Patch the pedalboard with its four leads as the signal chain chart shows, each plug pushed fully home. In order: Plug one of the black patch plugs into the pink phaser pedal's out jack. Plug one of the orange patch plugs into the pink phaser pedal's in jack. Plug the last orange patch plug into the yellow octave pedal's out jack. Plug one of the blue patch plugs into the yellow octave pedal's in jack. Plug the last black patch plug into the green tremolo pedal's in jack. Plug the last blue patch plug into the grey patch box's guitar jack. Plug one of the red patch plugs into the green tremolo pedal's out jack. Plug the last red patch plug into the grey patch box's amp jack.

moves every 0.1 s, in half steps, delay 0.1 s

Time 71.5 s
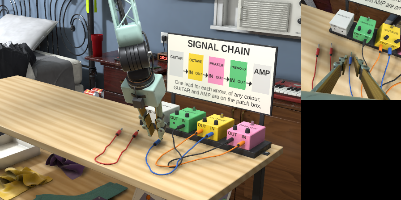C517 R507644636521587544590500457028e455457600

R500530500
R500520500
R500510500
hold
hold
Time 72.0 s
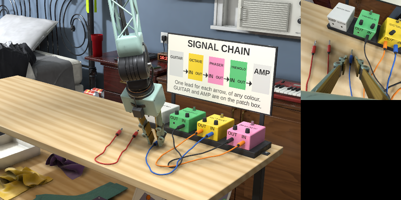C517 R507649636521587544590500457028e458461600

R500500500500500500472
hold
hold
hold
hold
hold
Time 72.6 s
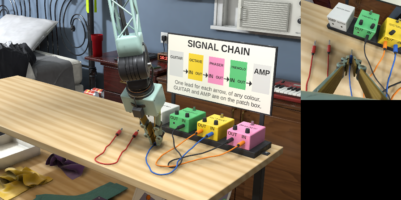C517 R507649636521587544590500457012e458461600

hold
hold
R500486500
R499466502
R495442506500502500500
R490430517499508502500
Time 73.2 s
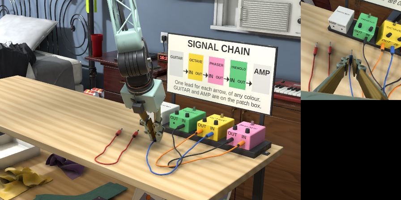C517 R507642637522587544590499456012e453455601

R477434542499516502500
R464454565500520500500
R462482570500522500500
R463500567502522501500
R469516559502516501500
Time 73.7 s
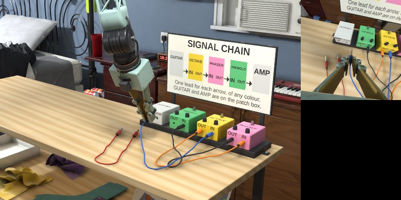C517 R498632652529588538580500440012e442444616

R481532546502508501500
R493536534
R506526527
R509512519
R509504513
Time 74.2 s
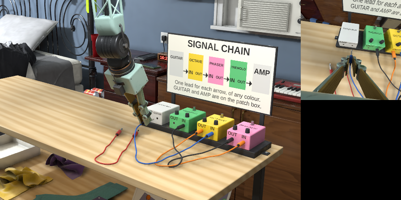C517 R497639661530587538578500437012e446450625

R507500510
R504498506
R503500503
R502500501
hold
hold
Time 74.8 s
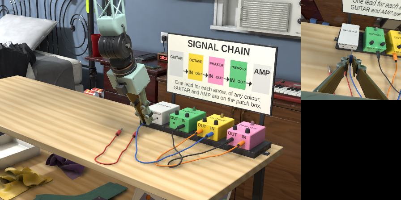C517 R498639663530587538578500437012e446450626

R505498504
R507498508
R508500510
R510500511
R513500515
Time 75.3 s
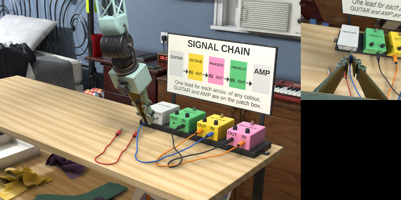C517 R499639665530587538578500437012e446450627

R514498517
R516498518
R518498519
R519500522
R519500522
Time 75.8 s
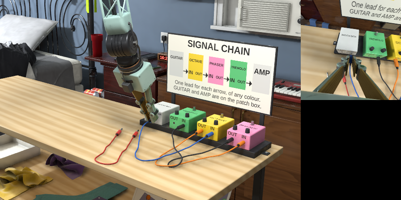C517 R503639669529588537578501437012e446451630

R518500519502500496500
R514500513
R509498509
hold
hold
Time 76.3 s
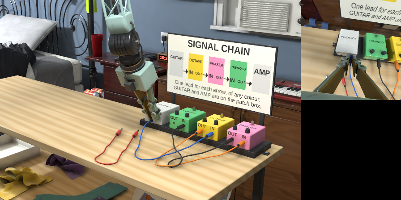C517 R504639671529588537578500437012e446451632

R505500502
R503500499503500497515
R501498498
hold
R500500500
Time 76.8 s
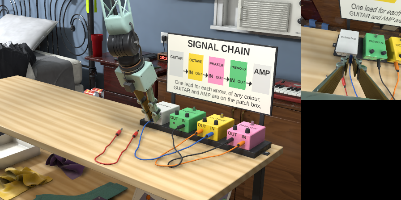C517 R504639671531587538578500437021e446451631

hold
hold
R499498497
R497486497
R493472492
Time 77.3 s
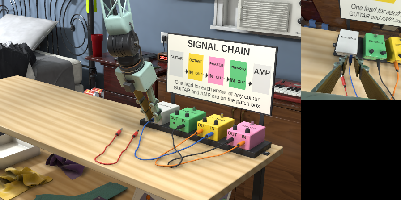C517 R504638670531587538578500437027e446450630

R483464484500496500500
R474464475500490500500
R466474469499478502500
R461484465499468502500
R456492461501466503500
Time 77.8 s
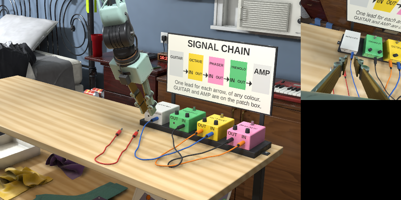C517 R498630664527587541584499446027e440444625

R455492460501466503500
R462494468501466503500
R472498479501468503500
R476508485499478502500
R478514490499490502500
